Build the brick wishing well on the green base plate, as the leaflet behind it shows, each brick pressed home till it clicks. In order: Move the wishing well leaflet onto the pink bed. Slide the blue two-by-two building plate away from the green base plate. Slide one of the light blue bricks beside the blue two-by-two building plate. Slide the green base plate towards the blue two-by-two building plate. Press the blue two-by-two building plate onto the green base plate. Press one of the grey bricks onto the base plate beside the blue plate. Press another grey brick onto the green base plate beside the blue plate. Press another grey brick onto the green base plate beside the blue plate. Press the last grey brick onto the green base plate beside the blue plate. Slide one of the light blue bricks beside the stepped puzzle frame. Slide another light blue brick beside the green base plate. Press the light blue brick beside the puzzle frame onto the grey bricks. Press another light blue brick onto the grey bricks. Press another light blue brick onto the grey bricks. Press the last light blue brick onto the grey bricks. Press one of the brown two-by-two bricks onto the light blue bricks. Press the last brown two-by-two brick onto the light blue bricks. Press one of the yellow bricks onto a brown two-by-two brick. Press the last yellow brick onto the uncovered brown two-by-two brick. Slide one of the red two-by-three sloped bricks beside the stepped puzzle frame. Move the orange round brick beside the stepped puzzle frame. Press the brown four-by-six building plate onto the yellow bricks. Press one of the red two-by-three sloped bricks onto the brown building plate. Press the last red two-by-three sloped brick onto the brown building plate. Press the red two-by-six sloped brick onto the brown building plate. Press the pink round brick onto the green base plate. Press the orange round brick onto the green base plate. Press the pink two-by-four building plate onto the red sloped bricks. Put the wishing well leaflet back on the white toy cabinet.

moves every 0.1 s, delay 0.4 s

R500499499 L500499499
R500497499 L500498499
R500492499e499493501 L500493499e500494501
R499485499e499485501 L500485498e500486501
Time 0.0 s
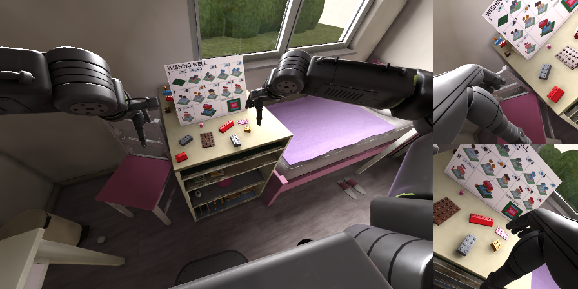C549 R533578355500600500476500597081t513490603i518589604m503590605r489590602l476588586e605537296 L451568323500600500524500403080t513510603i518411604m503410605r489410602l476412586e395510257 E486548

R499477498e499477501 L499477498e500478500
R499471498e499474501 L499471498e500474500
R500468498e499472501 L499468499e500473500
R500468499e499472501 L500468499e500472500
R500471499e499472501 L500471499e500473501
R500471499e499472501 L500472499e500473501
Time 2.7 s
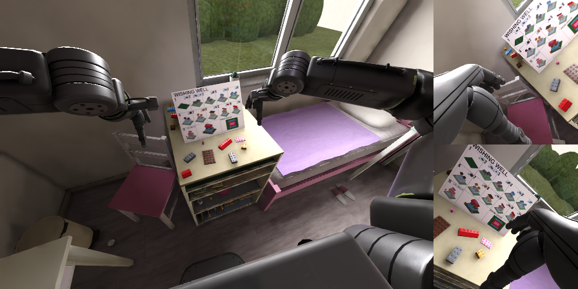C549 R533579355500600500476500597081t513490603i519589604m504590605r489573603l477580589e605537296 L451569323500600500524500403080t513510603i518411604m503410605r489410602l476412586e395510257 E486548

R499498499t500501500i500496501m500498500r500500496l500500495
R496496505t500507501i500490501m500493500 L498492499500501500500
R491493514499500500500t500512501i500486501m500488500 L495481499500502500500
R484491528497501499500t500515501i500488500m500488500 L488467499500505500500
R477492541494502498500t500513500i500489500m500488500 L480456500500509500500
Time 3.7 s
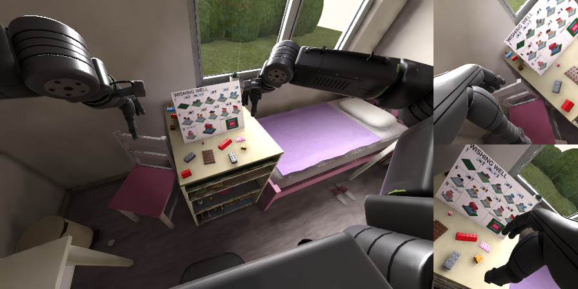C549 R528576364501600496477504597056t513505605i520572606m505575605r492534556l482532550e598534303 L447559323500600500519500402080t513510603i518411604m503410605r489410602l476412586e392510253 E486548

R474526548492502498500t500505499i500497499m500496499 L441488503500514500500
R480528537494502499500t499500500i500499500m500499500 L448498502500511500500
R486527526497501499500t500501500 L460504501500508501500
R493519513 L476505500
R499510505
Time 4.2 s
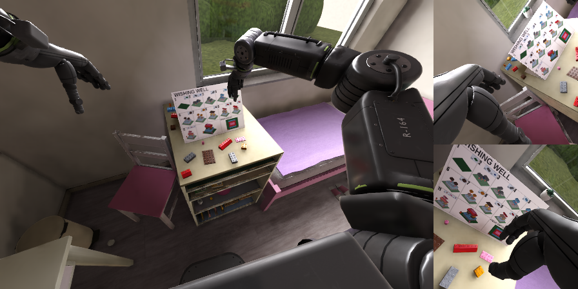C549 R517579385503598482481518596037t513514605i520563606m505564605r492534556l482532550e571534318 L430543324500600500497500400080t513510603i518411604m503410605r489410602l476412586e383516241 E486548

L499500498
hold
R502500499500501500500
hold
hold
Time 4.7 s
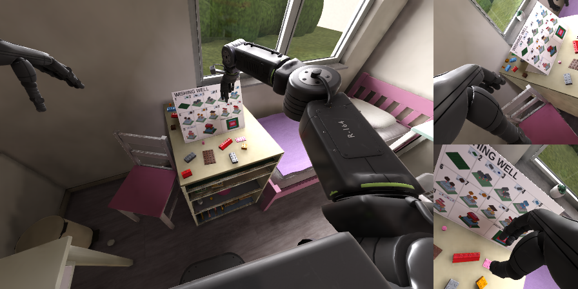C549 R510589399505597474483526595034t513516604i520562606m505562605r492534556l482532550e551542322 L412543326500600500484500401080t513510603i518411604m503410605r489410602l476412586e379523237 E486548

hold
hold
hold
R502499497 L502499499
R502499496 L503498498
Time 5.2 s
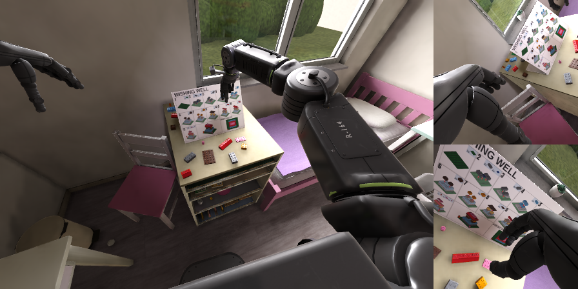C549 R510589399505597475484526595034t513516604i520562606m505562605r492534556l482532550e550542322 L411543326500600500484500401080t513510603i518411604m503410605r489410602l476412586e379523237 E486548

R503499496
hold
hold
R501499498
hold
hold
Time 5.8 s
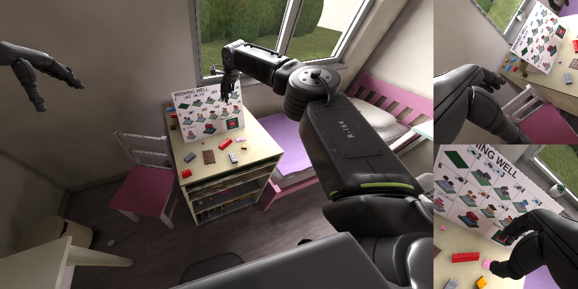C549 R510589399505597475484526595034t513516604i520562606m505562605r492534556l482532550e551542322 L412543325500600500484500401080t513510603i518411604m503410605r489410602l476412586e379523237 E486548

B504498502
B511493506
B521488511
L503500504500500500500 B530483516
B538479521
B544475524
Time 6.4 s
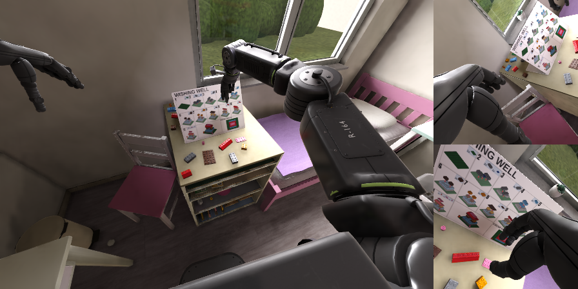C549 R511589399505597475484525595034t513516604i520562606m505562605r492534556l482532550e552542322 L412543325500600500484500401080t513510603i518411604m503410605r489410602l476412586e379523238 E486548

B549473526
L501499497 B551471527
L501499497 B552471528
B550472527
B546474525
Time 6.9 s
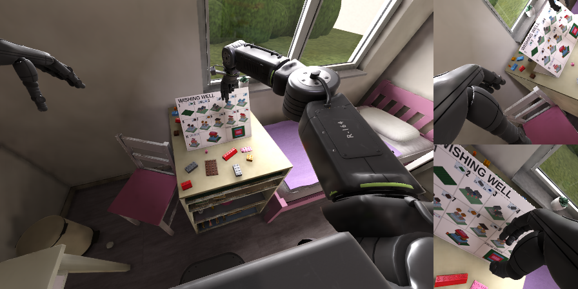C549 R511590399504597475484526595034t513516604i520562606m505562605r492534556l482532550e551542322 L412543326500600500484500401080t513510603i518411604m503410605r489410602l476412586e379523238 E486548

B541477522
B535481519
B526485514
B517490509
hold
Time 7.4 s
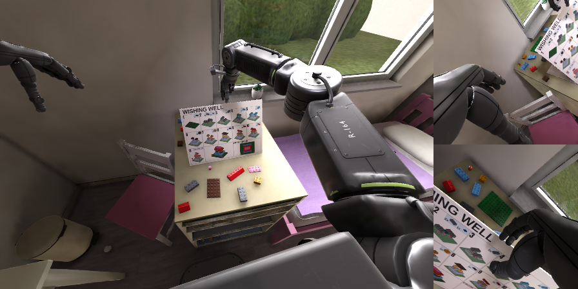C549 R511590398504597474484526595034t513516604i520562606m505562605r492534556l482532550e551542318 L412543325500600500484500401080t513510603i518411604m503410605r489410602l476412586e378523235 E486548

hold
hold
hold
hold
hold
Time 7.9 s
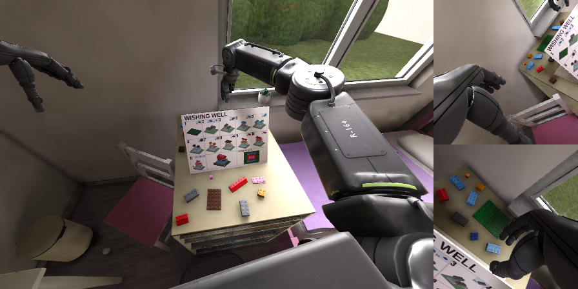C549 R511589398504597474484526595034t513516604i520562606m505562605r492534556l482532550e552541321 L412543324500600500484500401080t513510603i518411604m503410605r489410602l476412586e378523235 E486548

hold
hold
hold
hold
hold
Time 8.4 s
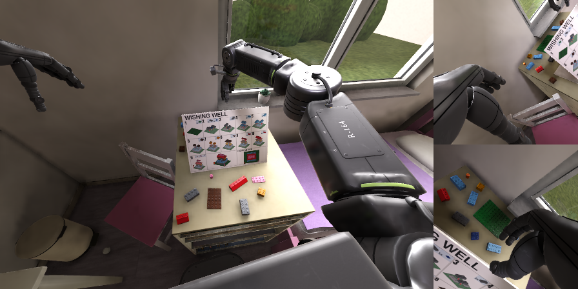C549 R511589398505597474484526595034t513516604i520562606m505562605r492534556l482532550e551542322 L412543325500600500484500401080t513510603i518411604m503410605r489410602l476412586e379523237 E486548

hold
R503508495t500502500i500497500m500498500
R505517490t500505500i500494500m500495500
R507528483m500495500
R507535479t500504500i500494500m500495500
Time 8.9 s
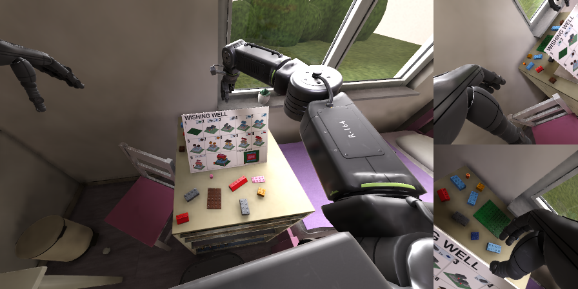C549 R511589398505597475484526595034t513516604i520562606m505562605r492534556l482532550e552542322 L412543325500600500484500401080t513510603i518411604m503410605r489410602l476412586e379523237 E486548

R506535479t500504500i500494500m500495500
R504529482t500504500i500494500m500495500
R502517488t500504500i500494500m500495500
Rt500504500i500494500m500495500
Rt500504500i500494500m500495500
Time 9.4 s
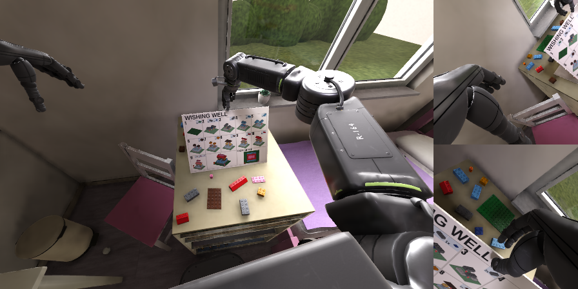C549 R512597394505597475484526595023t513521604i520556606m505557605r492534556l482532550e559544322 L412543325500600500484500401080t513510603i518411604m503410605r489410602l476412586e379523237 E486548

Rt500504500i500493500m500495500
Rt500505500i500497499m500495500
Rt500505500i500499499m500494500
Rt500505500
Rt500505500m500499500
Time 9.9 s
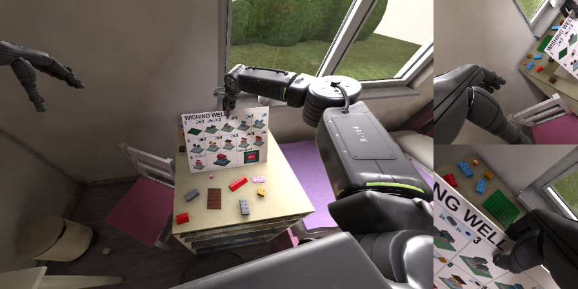C549 R513605390505597475484526595010t513526604i520547606m505549606r492534556l482532550e564546321 L412543325500600500484500401080t513510603i518411604m503410605r489410602l476412586e378523237 E486548

Rt500506498i499496499m500496498
Rt501512495i498492497m499493495r500500497l501501498
Rt502517492i498490496m499489493
Rm499490494
Rr500500498l500500498
Rm499490495r500500498
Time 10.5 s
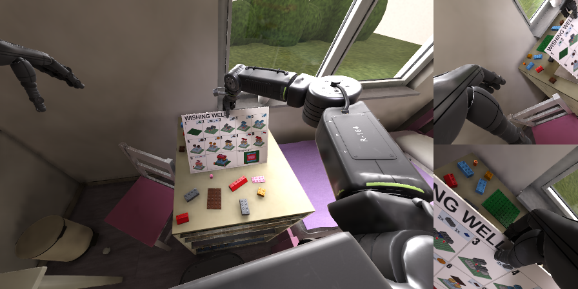C549 R513605390505597475484526595000t513532605i520545606m505545606r492534555l482532550e564546321 L412543325500600500484500401080t513510603i518411604m503410605r489410602l476412586e378523237 E486548

Rr500500498l500500498
R501498497
R503495489504500501500i497491497r500500498l500501498e511492498
R505490478507500501500
R507485465511500502500
R509482457513500503500i497491496r500501498l500501498
R509480453514500503500
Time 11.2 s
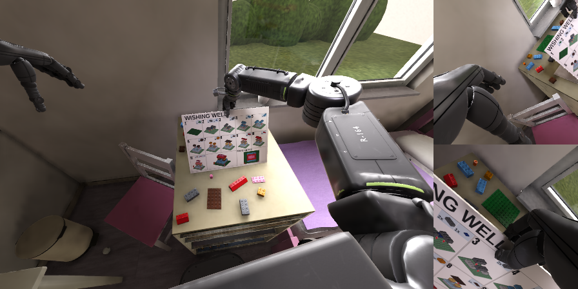C549 R513605390504597475484526595000t513533604i521544605m506544605r492534551l482533546e564546321 L412543325500600500484500401080t513510603i518411604m503410605r489410602l476412586e378523237 E486548

R508478455514500503500
R505470466510500502500e526486484
R503460480506500501500i498492497r500501499e515483488
R501457491e506482492
R501461496e501485495
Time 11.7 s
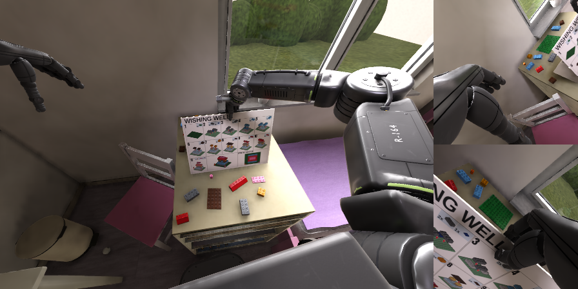C549 R515600377502600490484510598000t513533604i520543605m507543605r492535548l482535543e581540315 L412543325500600500484500401080t513510603i518411604m503410605r489410602l476412586e378523237 E486548

R501474498
hold
hold
R500498499
hold
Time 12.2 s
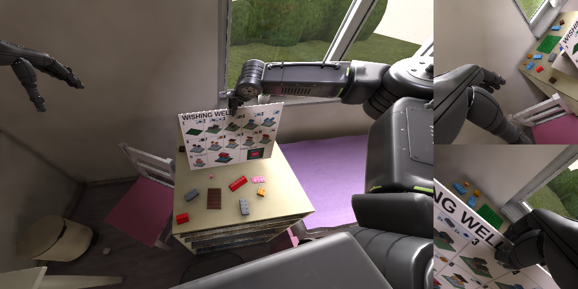C549 R517585368500600500484500599000t513532604i521543606m507543605r492536547l482535543e588534310 L412543325500600500484500401080t513510603i518411604m503410605r489410602l476412586e378523237 E486548

hold
hold
hold
R499499499
hold
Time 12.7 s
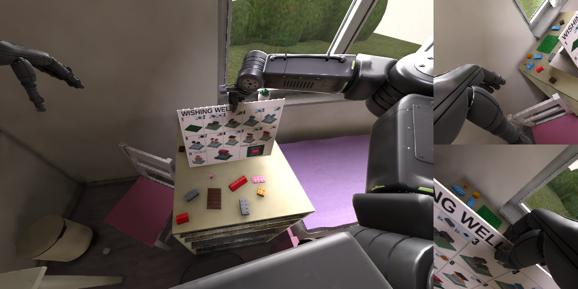C549 R517582368500600500484500599000t513532604i521543605m507543605r492536547l482535543e588532309 L412543325500600500484500401080t513510603i518411604m503410605r489410602l476412586e378523237 E486548

hold
hold
hold
B500499499
B500491489
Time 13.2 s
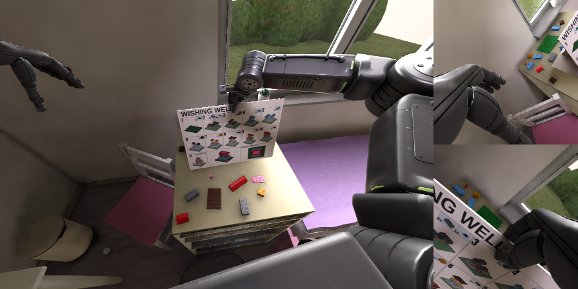C549 R516582368500600500484500599000t513532604i521543605m507543605r492536547l482535543e588532310 L412543325500600500484500401080t513510603i518411604m503410605r489410602l476412586e378523237 E486548

B500477472
B499463455
Rt503517493 B499455445
B499455444
B499462453
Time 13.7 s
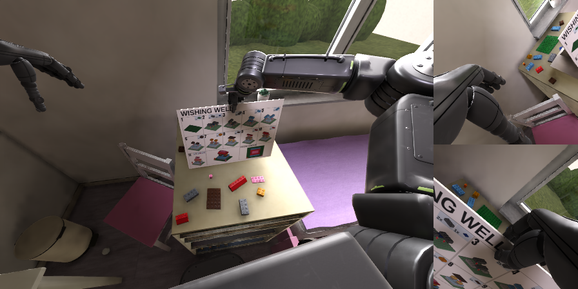C549 R516582369501600500484500599000t513532604i521543605m507543605r492536547l482535543e589532310 L412543325501600501484501401080t513510603i518411604m503410605r489410602l476412586e380523238 E486548

B499475469
B500488486
B502489485
B505477470
Ri497491496m498494497 B507462453
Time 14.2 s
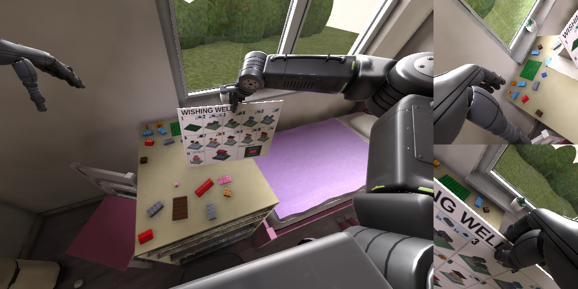C549 R516583368499600499484500599000t514532604i521543605m507543605r492536547l482535543e585532308 L412542325499600500484500401080t513510603i518411604m503410605r489410602l476412586e375523235 E486548

B509454444
B508455445
B507463455
Rt502518493i498494498m500490494 B504478473
hold
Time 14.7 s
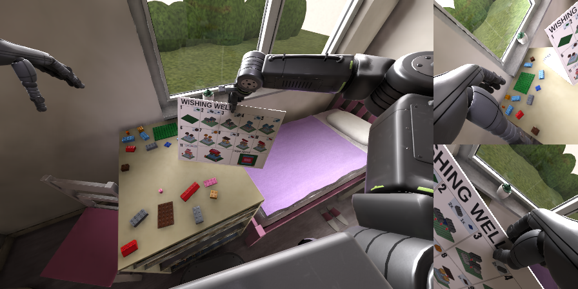C549 R518581369502600500484500599000t516532604i521543606m506542605r492536547l482535543e593532312 L413544326502600501484501401080t513510603i518411604m503410605r489410602l476412586e384523240 E486548

Ri497493497m501493497
Rt501519492i497491496m502498500
Ri497489495m501501501
hold
R508500501500499501500t496519492m500499499
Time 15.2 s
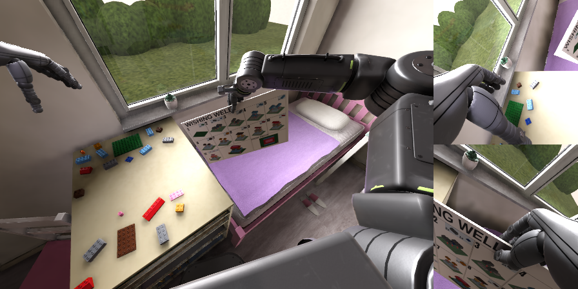C549 R514582367500600500483500599000t514531605i521543606m503540603r492536546l482535543e584532308 L410542324499600500484500401080t513510603i518411604m503410605r489410602l476412586e374524235 E486548

Ri497492496m500493496
Rt500517493i498495498m499488493
Rt502518493i498497499m498485492
hold
Rt504519492i499498499m499487494
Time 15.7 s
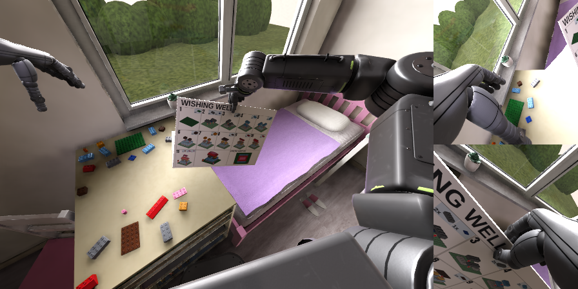C549 R516583369500600500484500599000t515532604i521542605m505544606r492536547l482535543e588532309 L412543326500600500484500401080t513510603i518411604m503410605r489410602l476412586e378523237 E486548

Rt503519492i499495498m500491496
R503498499t500519492i498491496m501495498
R511499498500499500500i497488495m501499499
R522499497500497500500t495518492m501501500
R538500496500496500500
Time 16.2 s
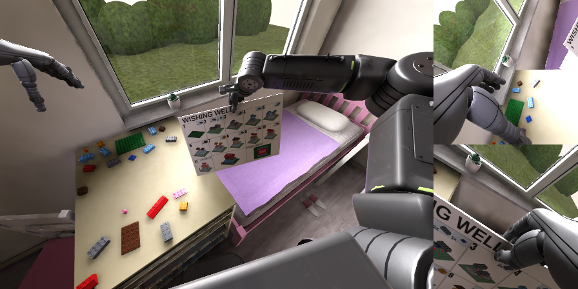C549 R516582368500600500483500598000t514531605i520544606m504541605r492536547l482535543e588532310 L412543325500600500484500401080t513510603i518411604m503410605r489410602l476412586e379523237 E486548

R550500495500495500500i498490496m500497499
R557500495500495500500m499493497
R558500495500495500500t500517493i498494497m499490495e537513469
R558501495500495500500t502517493i498496498m499488493e533512468
R557501495500495500500
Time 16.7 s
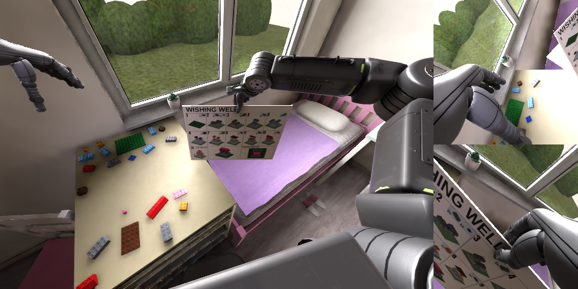C549 R523583368500600500481500598000t514532604i520543605m505543605r492536547l482535543e594534306 L412543325500600500484500401080t513510603i518411604m503410605r489410602l476412586e379523237 E486548

R557501495500494500500
R557500495500494500500t504518493
R557500496500495500500
R556501495500495500500i499494497m498491496
R550500495500495499500
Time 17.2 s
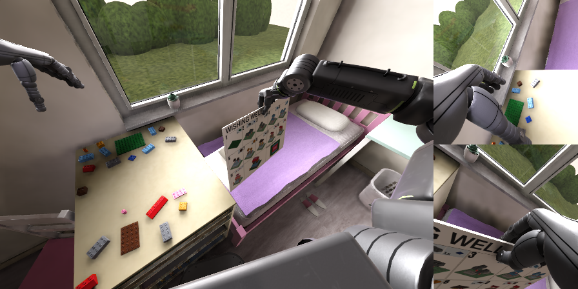C549 R547583366500600500473500596000t510532604i519541604m506545606r492536547l482535543e609540292 L412543326500600500484500401080t513510603i518411604m503410605r489410602l476412586e378523237 E486548

R541500496500496499500i498491496m499494497
R526499497t499517493i497490496m500496498
hold
R503498498
R500498499500500500500m500493496
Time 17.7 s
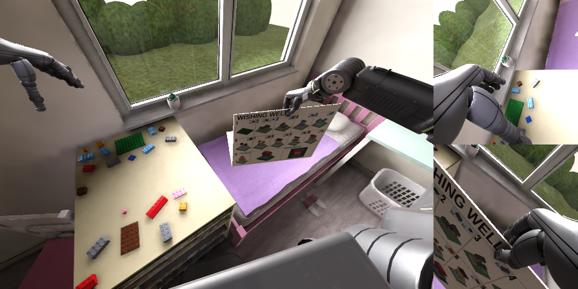C549 R571584365499600500465499594000t514532604i520545605m504541605r492536547l482535543e619548279 L412542326500600500484500401080t513510603i518411604m503410605r489410602l476412586e378523238 E486548

hold
Rm500491495
hold
R499501498 L500502498
R499507498e499507501 L499508498e500508501
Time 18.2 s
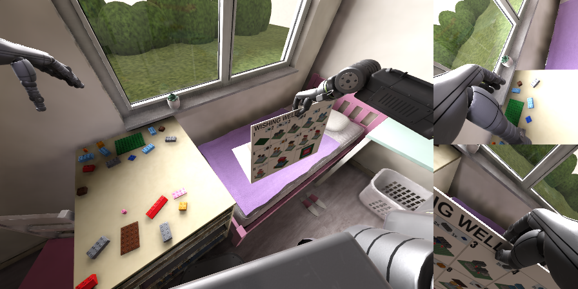C549 R578585364500600500463500593000t512533604i520543605m505544606r492536547l482535543e620549276 L412542326500600500484500401080t513510603i518411604m503410605r489410602l476412586e378523238 E486548

R499515498e499515501 L499517498e500517501
R500522498e499523501 L499525498e500524501
R499528499e500526501 L499530499e499528501
R500528499e500525501 L499529499e499527501
R499525499i499493497m498491495e499523501 L499525498e500525501
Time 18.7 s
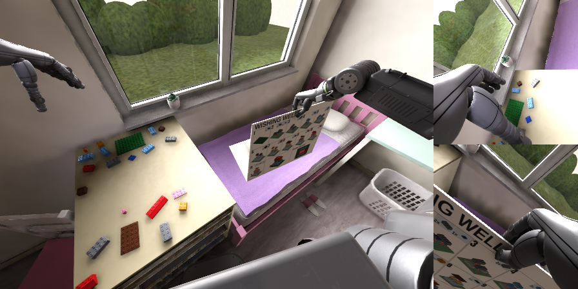C549 R578585365500600500463500593000t512533604i519543605m506544606r492536547l482535543e620550276 L412543326500600500484500401080t513510603i518411604m503410605r489410602l476412586e378524238 E486548

R500524498e499524501 L500525498e500524501
R499522498e499523501 L500523498e501524501
R500523498e499525501 L500524498e501525501
R499523499e499526502 L500525498e501526501
R500525499e499527501 L499526498e500527501
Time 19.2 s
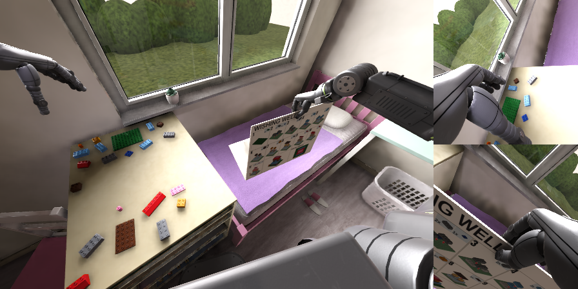C549 R578587365500600500463500593000t512533604i520543605m506544606r492536547l482535543e620550276 L412545326500600500484500401080t513510603i518411604m503410605r489410602l476412586e378524237 E486548

R499524498e499526501 L499526498e500526501
R500524498e500525501 L499525498e500526501
R499523498e499525501 L500525498e500525501
R500520499e499524502 L500522499e501524502
R500515499e499522502 L500517499e502521502
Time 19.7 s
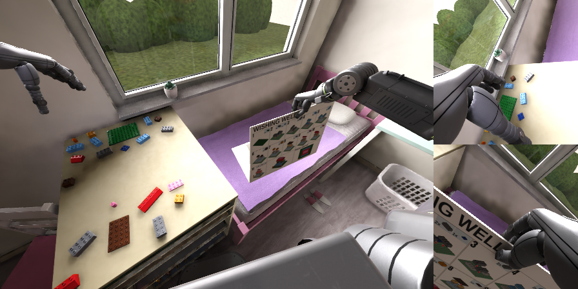C549 R578586365500600500463500593000t512533604i521543605m504544606r492536547l482535543e620551276 L412544326500600500484500401080t513510603i518411604m503410605r489410602l476412586e378525237 E486548

hold
L499503498
R499498498
hold
hold
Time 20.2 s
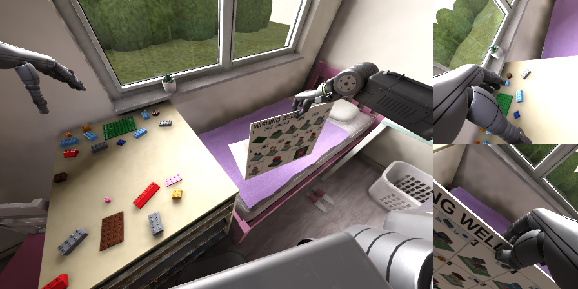C549 R578586365500600500463500593000t512533604i521543605m504544606r492536547l482535543e620549276 L412544326500600500484500401080t513510603i518411604m503410605r489410602l476412586e378524238 E486548

hold
R499509499
R498521499
R498538499
R498550499
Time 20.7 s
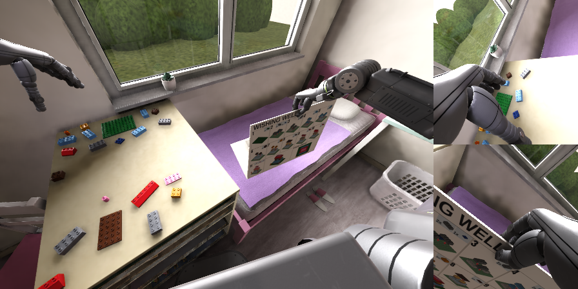C549 R578585364500600500463500593000t512533604i521543605m504543605r492536547l482535543e620549276 L412543326500600500484500401080t513510603i518411604m503410605r489410602l476412586e378523238 E486548

R499558498t502517493i497492497
R499561498
R499561498
R499562499
R498561502
